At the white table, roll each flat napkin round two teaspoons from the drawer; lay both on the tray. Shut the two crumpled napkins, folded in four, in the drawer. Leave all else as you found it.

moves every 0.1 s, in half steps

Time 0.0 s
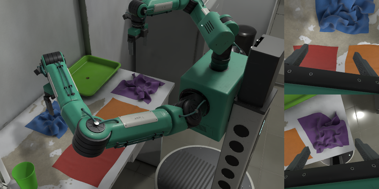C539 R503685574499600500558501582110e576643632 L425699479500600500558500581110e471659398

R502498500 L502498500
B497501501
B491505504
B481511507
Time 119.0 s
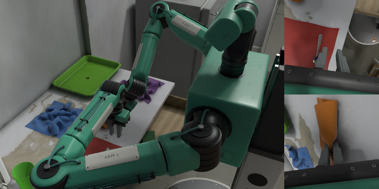C539 R475733508455586521579550464008e532635568 L483710449500600500591500458022e452660361

R508504494483500468500e508484503
R509504496483500468500e505488502
R509504496485500467500e499496498
R509504496485500467500e497502497
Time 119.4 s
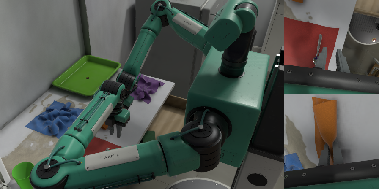C539 R477734508476596511588526460008e533632568 L483710449500600500591500458022e452660361

R509504496486500469500e497504499
R507502497489500481500
hold
hold
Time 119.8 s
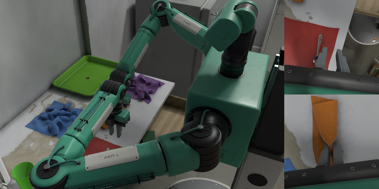C539 R478735507487599505590514459008e533633568 L483710449500600500591500458022e452660361

R502498499
hold
R502500499497500493500
R502502499493500485500
R500504500492500484500
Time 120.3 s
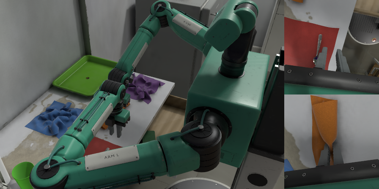C539 R478735507493600503591508459008e533634568 L483710449500600500591500458022e452660361

R500502500493500485522
R496500502496500491500
R495496504498500496529
R495494504
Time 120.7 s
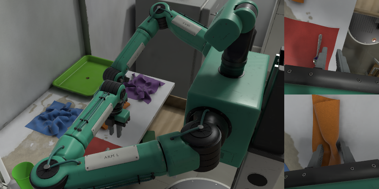C539 R477736507500600500591500459048e532636568 L483710449500600500591500458022e452660361

R493494503500500500518
R493496503
R493498503
hold
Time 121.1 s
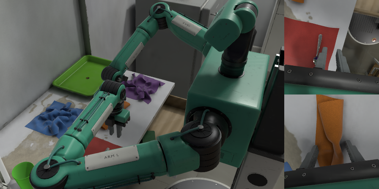C539 R475735508500600500591500459066e532636568 L483710449500600500591500458022e452660361

hold
hold
R495494498500504500508
R488492497500508500516
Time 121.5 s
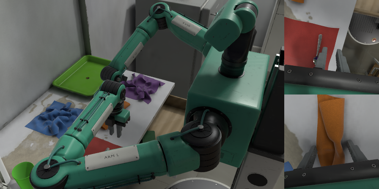C539 R474735508500600500590500457082e531636568 L483710449500600500591500458022e452660361

R488492497500510500500
R492496497500510500500
R497502497
R498506496
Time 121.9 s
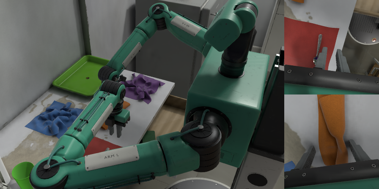C539 R472734508500600500588499452082e530636567 L483710449500600500591500458022e452660361

R500512496
R500514496e489506490
R501510497
hold
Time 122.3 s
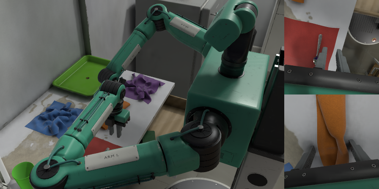C539 R472737507500600500588500453082e529637565 L483710449500600500591500458022e452660361

hold
R504498500500500500497
hold
R506498499500500500497
R508498498
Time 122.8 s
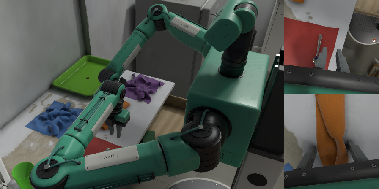C539 R472737507500600500588499453076e529636565 L483710449500600500591500458022e452660361

R509498496501500502497
R509498496
R507498497500500500497
R505498497
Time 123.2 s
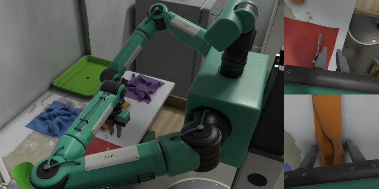C539 R474737506500600500588500453070e529636566 L483710449500600500591500458022e452660361

R504498498500500500497
hold
R503498501500500500497
hold
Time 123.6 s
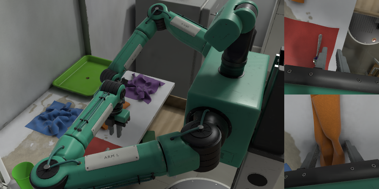C539 R474737506500600500588500452064e529636566 L483710449500600500591500458022e452660361

R502498499500500500497
hold
R502500499500500500497
hold
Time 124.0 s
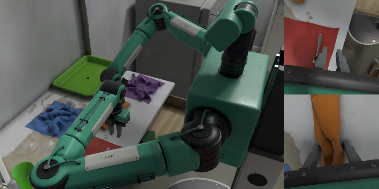C539 R474737506500600500588500452058e529636566 L483710449500600500591500458022e452660361

R502498499500500500497
hold
R500498500500500500497
hold
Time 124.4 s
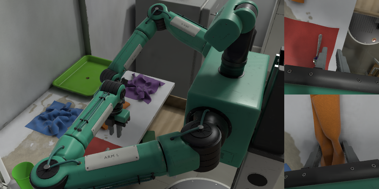C539 R474737506500600500588500452052e529636566 L483710449500600500591500458022e452660361

R503498501500500500497
hold
R502498499501500502497
hold
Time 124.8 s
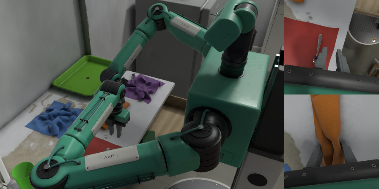C539 R474737506500600500588500452046e529636566 L483710449500600500591500458022e452660361

R502498499500500500497
hold
R503498501500500500497
hold
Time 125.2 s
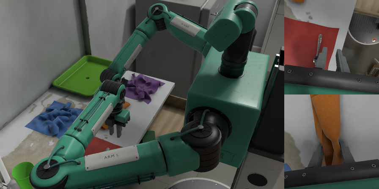C539 R474737506500600500588500452040e529636566 L483710449500600500591500458022e452660361

R502498499500500500497
hold
R502500499500500500497
hold
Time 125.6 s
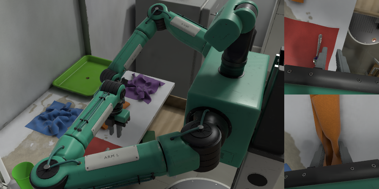C539 R474737506500600500588500452034e529636566 L483710449500600500591500458022e452660361

R500498500500500500497
hold
R502498499500500500497
hold
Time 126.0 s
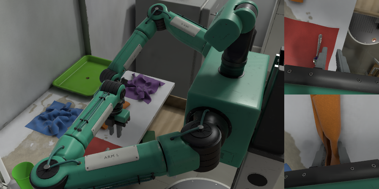C539 R474737506501600500588500452028e529636566 L483710449500600500591500458022e452660361

R503498501501500502497
hold
R502498499500500500497
hold
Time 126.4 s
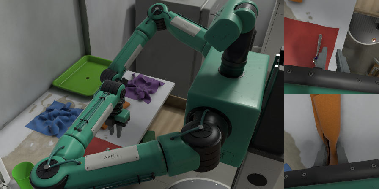C539 R474737506500600500588500452022e529636566 L483710449500600500591500458022e452660361

R502500499500500500497
hold
R503498501500500500497
hold
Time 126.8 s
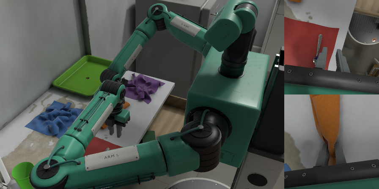C539 R474737506500600500588500452016e529636566 L483710449500600500591500458022e452660361

R502498499500500500497
hold
R502498499500500500497
hold
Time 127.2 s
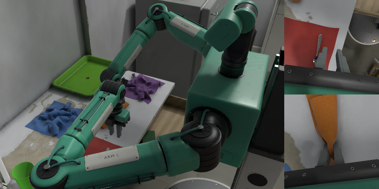C539 R474737506500600500588500452011e529636566 L483710449500600500591500458022e452660361

R500498500500500500497
hold
hold
hold
hold
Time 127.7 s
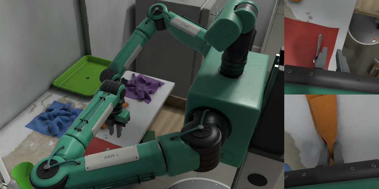C539 R474737506501600500588500452010e529636566 L483710449500600500591500458022e452660361

R501472502
R498444505498498501500
R495432509
R495440513500498500500
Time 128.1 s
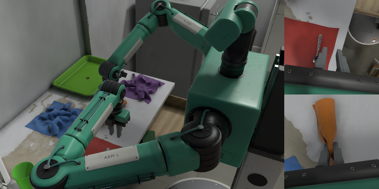C539 R473728507500600499588500453010e532632567 L483710449500600500591500458022e452660361

R492450517
R488460521
R483468530501498502500e508486503
R479476541503496505500
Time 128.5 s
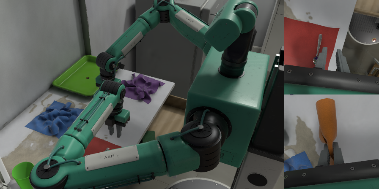C539 R469719513499600500589501455010e535628569 L483710449500600500591500458022e452660361

R475480556503496505500
R471482571503498505500
R464484583503498505500
R460486589503498505500
